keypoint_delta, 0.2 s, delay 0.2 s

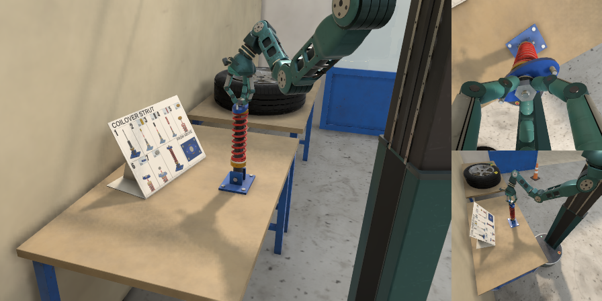R 63 407 1354, 0 100 0, 98 0 18, 22, tips 0 -20 152, 15 9 152, -18 11 152. Base. Camera 1450, 1 41 91, 100 -2 0

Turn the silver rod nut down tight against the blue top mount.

R500499499520500528480500476t500501500i500500500m501499500 B500500500
